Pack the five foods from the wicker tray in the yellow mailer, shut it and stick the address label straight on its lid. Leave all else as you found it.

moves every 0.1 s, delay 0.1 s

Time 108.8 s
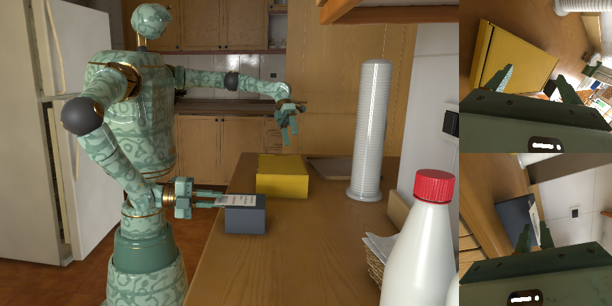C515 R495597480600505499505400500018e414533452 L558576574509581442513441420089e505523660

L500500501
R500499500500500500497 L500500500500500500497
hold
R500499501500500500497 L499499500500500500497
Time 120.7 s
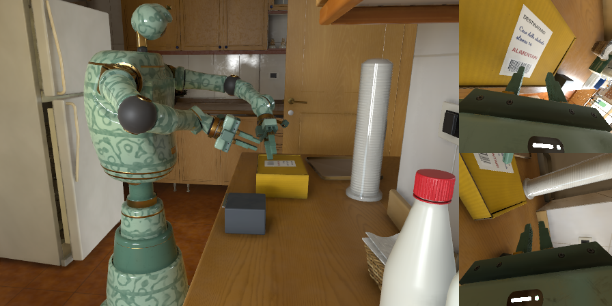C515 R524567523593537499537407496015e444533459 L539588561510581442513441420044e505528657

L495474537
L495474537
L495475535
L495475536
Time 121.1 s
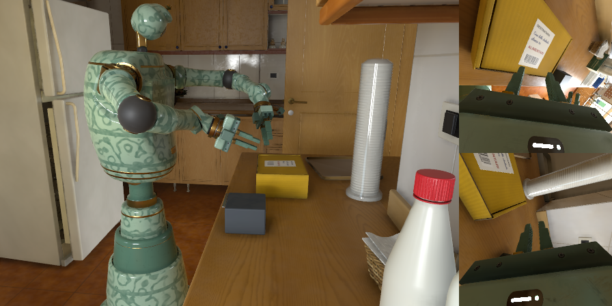C515 R524567523593537499537407496015e444533459 L536577577510581442513441420044e502521672

L495475537
L496480528
L498490513
hold
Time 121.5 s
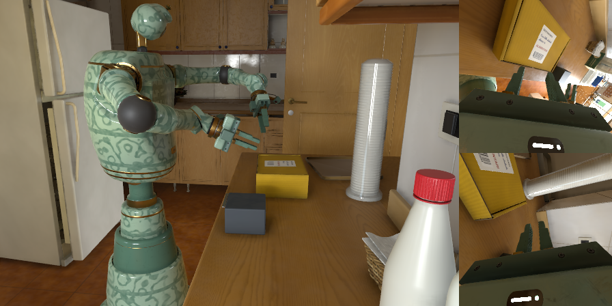C515 R524567523593537499537407496015e444533459 L535568590510581442513441420044e497517685

hold
hold
hold
hold
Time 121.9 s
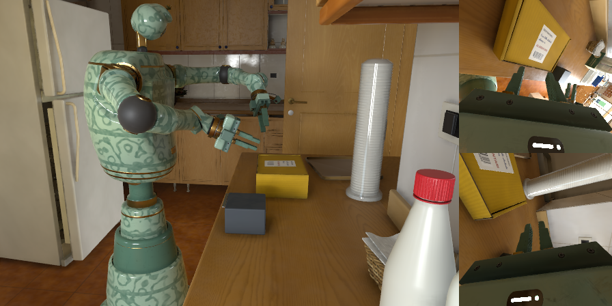C515 R524567523593537499537407496015e444533459 L535568590510581442513441420044e497516686

hold
hold
hold
hold
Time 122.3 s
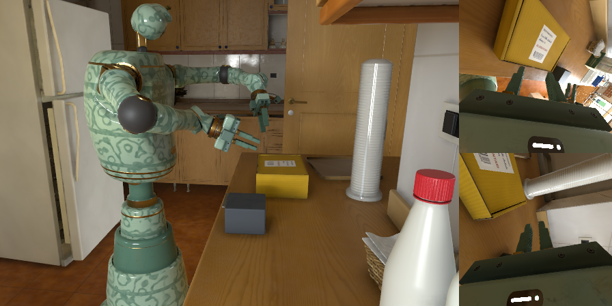C515 R524567523593537499537407496015e444533459 L535568590510581442513441420044e497516686

hold
hold
hold
hold
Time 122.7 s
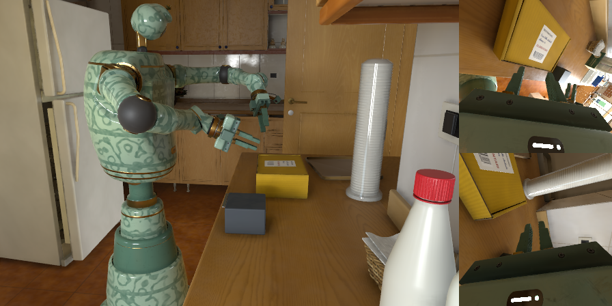C515 R524567523593537499537407496015e444533459 L535568590510581442513441420044e497516686

done
